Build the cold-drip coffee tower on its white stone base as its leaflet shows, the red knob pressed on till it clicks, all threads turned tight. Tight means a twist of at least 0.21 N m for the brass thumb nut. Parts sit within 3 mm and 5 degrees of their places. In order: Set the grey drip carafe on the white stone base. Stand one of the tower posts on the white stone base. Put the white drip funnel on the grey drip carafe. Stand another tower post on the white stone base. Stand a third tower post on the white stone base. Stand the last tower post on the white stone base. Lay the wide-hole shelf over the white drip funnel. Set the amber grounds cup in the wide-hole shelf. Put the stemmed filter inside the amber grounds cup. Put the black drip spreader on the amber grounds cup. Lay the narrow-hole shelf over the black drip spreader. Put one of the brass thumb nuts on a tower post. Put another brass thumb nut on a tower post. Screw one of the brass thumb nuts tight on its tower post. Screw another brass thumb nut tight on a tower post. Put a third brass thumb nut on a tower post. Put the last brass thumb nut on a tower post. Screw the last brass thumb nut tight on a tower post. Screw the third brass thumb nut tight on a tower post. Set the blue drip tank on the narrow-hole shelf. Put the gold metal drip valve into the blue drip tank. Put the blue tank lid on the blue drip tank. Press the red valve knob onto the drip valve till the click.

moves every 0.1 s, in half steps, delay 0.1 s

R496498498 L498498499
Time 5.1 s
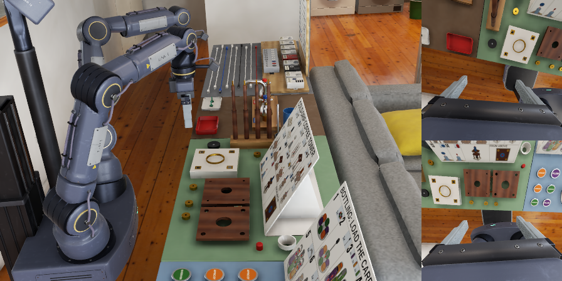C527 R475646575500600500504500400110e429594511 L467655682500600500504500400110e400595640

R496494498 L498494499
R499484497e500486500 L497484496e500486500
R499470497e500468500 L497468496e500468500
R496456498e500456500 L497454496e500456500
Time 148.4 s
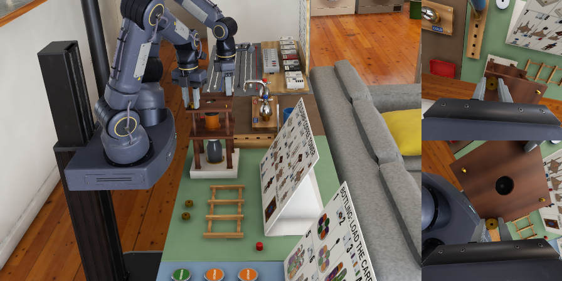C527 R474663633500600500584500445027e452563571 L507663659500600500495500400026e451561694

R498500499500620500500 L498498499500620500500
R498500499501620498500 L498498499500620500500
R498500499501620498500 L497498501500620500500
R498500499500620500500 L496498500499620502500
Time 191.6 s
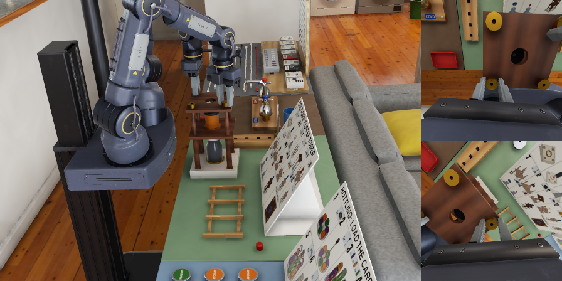C527 R503662630500600500570500429027e451562588 L478662662500600500474500404027e430562709

R496502500500626500500 L497502501500626500500
R496504500500624500500 L497502501500624500500
R497504501500624500500 L497502501500624500500
R498504499502626501500e476504544 L497502501502626501500
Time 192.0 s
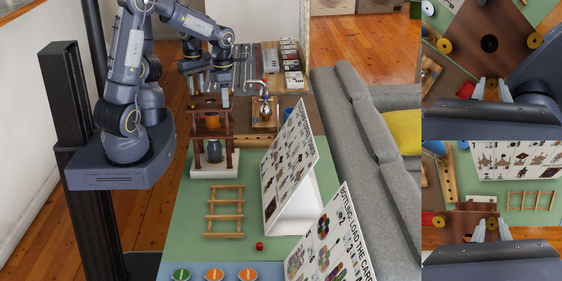C527 R503662630500600500489500401027e446562595 L478662662500600500409500459027e430562709

R498504499502626501500 L497502501502628501500
R496504498500624500500 L497502501500626500500
R496504500500624500500 L497502501500624500500
R496504500500626500500 L498502499500626500500
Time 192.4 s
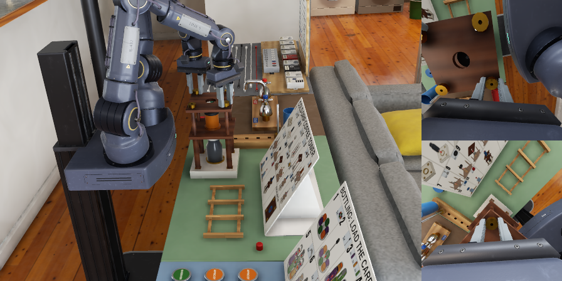C527 R503662630500600500416500445027e441563603 L478662662500600500411500545027e430562709

R497504501500626500500 L498502499500626500500
R498504499500624500500e474520559 L498502499500624500500
R498504499500622500500 L498502499500624500500
R498504499500624500500 L498502499502626501500
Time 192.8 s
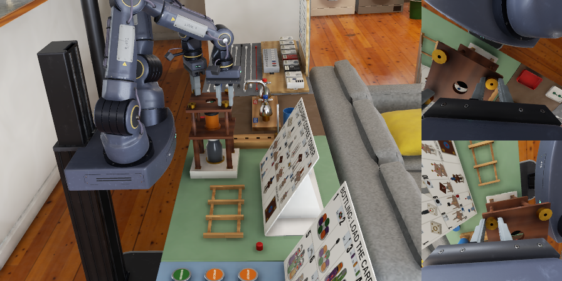C527 R503662630500600500405500531027e436566614 L478662662500600500479500598027e430562709

R498504499500616500510 L498502499502616501510
R498502499500578500508 L498502499500576500508
R498502499500522500500 L497502501500522500500
R498502499500458500500 L498500499500458500500
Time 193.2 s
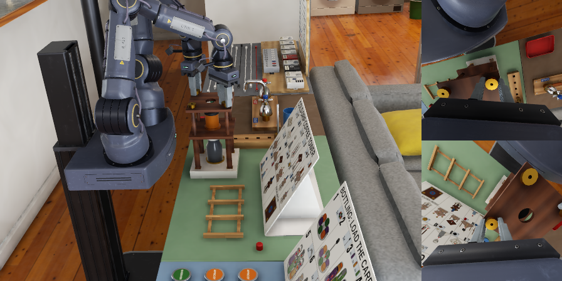C527 R503662630500600500444500583027e432570623 L478662662500600500543500590036e430562709

R496502498500408500500 L498498499500410500500
R496500498500384500500 L499498497500386500500
R499498497500380500500 L499500497502380501500
R498498499500378500500 L499500497502378501500
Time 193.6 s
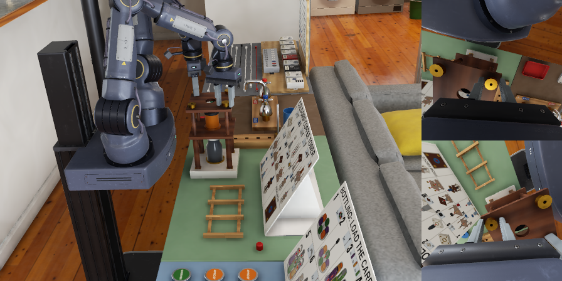C527 R503662630500600500406500534035e435567617 L478662662500600500483500599035e430562709

R498498499500378500500e523486454 L498498499500378500500
R498498499500378500500 L498498499501378498500
R498498499500380500500 L497498501501378498500
R498498499500380500500 L498500499500378500500
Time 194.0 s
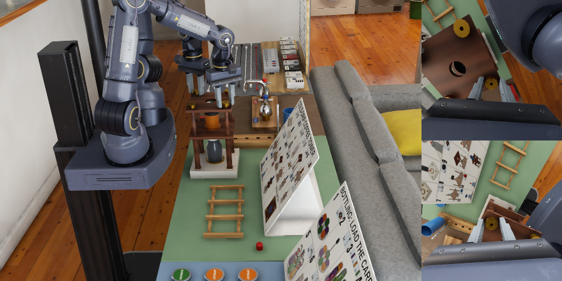C527 R503662631500600500413500451035e440564607 L478662662500600500414500552035e430562709

R496500498500378500500 L496500498500378500500
R496500498500378500500 L496500498500378500500
R496500498500380500500 L498498499500380500500
R498498499500378500500e520500468 L498498499500378500500
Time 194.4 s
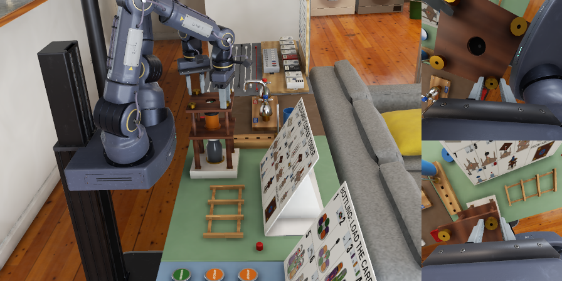C527 R503662630500600500480500402035e445562597 L478662662500600500405500469035e430562709

R498498499500380500500 L498498499500378500500
R498498499500380500500 L498500499500378500500
R498498499500380500500 L498500499500378500500
R498498499500380500500 L496500498502380501500
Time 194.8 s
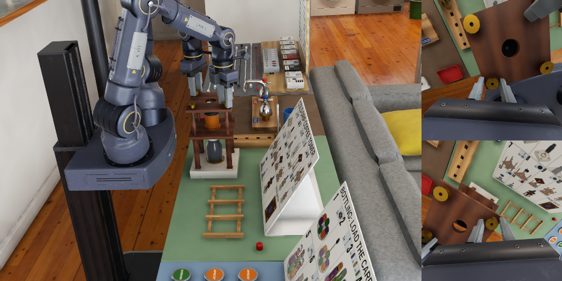C527 R503662630500600500561500421035e449562591 L478662663500600500462500407035e430562709

R498500499500380500500 L496498498500380500500
R496500498500380500500 L498498499500380500500
R496500498500380500500e515504476 L498498499500380500500
R496498498500382500500 L498500499500382500500
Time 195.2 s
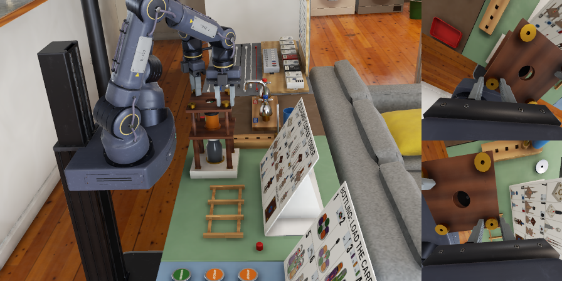C527 R503662630500600500600500495035e454563584 L478662663500600500545500411035e430562709

R498498499501390498487 L496500498501388498487
R498498499501430498500 L496500498500428500500
R498500499500480500500 L498498499500480500500
R497500501500542500500 L498498499500544500500
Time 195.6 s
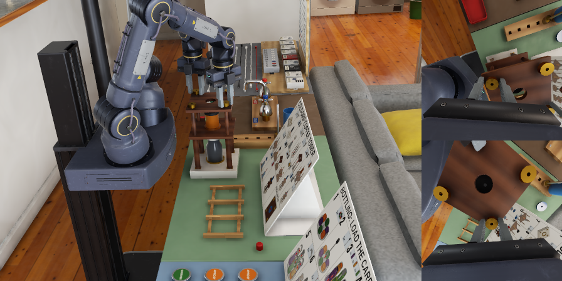C527 R503662630500600500584500555028e457564580 L478662662500600500589500455035e430562709

R497500501500590500500 L498498499500590500500
R496500500500614500491 L496500498500614500491
R496500498500622500500 L498500499500620500500
R498500499500620500500e477494533 L497500501500620500500
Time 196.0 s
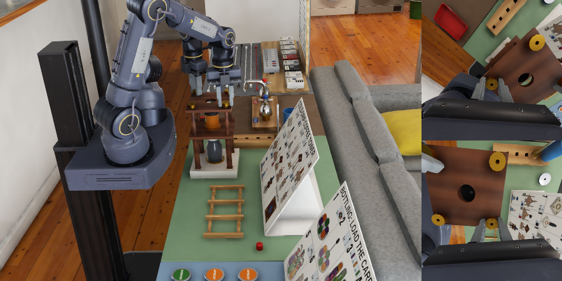C527 R503662630500600500600500496027e455564583 L478662662500600500546500411027e430562709

R498500499500622500500 L497500501500622500500
R498500499500622500500 L496500500500622500500
R498500499502622501500 L496500498500622500500
R498500499502620501500 L496500498500620500500
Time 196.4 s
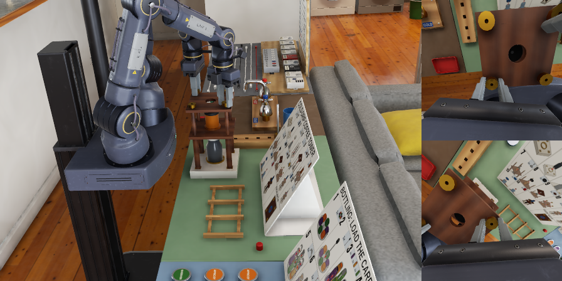C527 R503662630500600500562500421027e450562589 L478662662500600500463500407027e430562709

R498500499500620500500 L498500499500622500500
R498500499500620500500e478500540 L497500501500622500500
R496500498500620500500 L497500501500620500500
R496500498500622500500 L498500499500622500500
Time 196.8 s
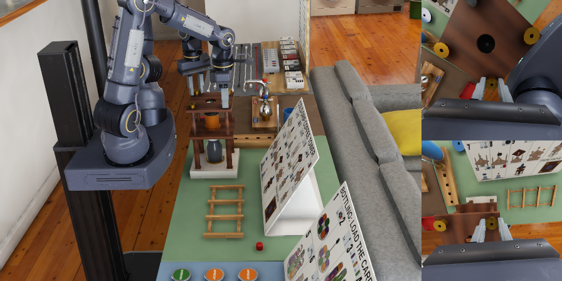C527 R503662631500600500482500402027e446562596 L478662662501600500406500467027e430562709

R496500498500622500500 L498500499502622501500
R498500499500622500500 L498500499502622501500
R498500499500622500500e475510550 L498500499500622500500
R496500498500622500500 L496500498499622502500
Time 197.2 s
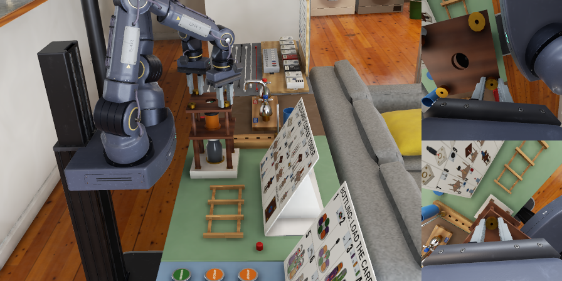C527 R503662631500600500413500450027e441563604 L478662662500600500413500550027e430562709

R496500498500622500500 L496500498499622502500
R496500498500622500500 L498500499500622500500
R496500498500620500500 L498500499500622500500
R496500498500618500500 L498500499500620500500
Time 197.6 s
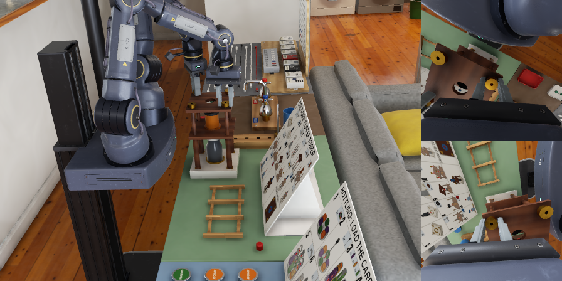C527 R503662631500600500406500533027e436566614 L478662662500600500481500598027e430562709

R496500498500614500500e481528556 L498500499500614500500
R496500498500574500500 L498500499500576500500
R496500498500530500500
hold
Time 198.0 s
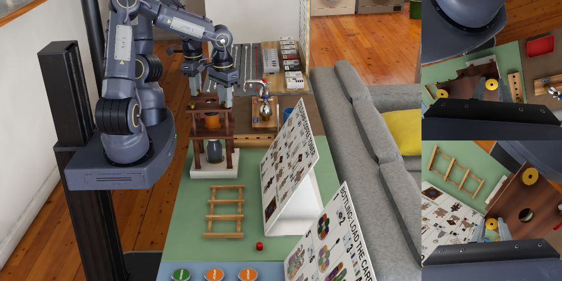C527 R503662631501600500444500583027e432570624 L478662663500600500544500590027e430562709

hold
R498500499500498500510 L496500498500500500510
R498500499500490500508 L496500498500492500508
R498500499500452500500 L498500499500452500500
R497500496500410500500 L498500499500408500500
